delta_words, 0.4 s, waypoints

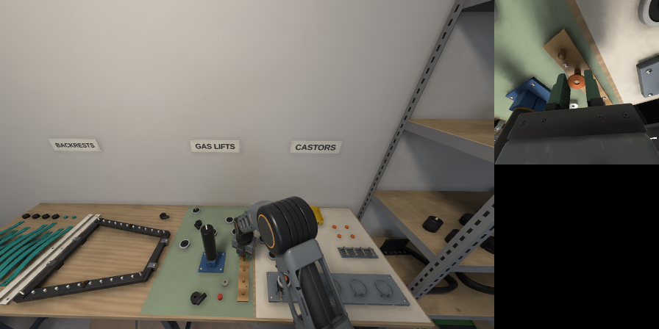R -12 713 450, -1 100 0, 92 1 -40, 27. Base. Camera 766, 0 49 87, 100 0 0

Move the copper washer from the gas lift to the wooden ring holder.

R down 4 near 2 tipaway 0 close 27 B501500500
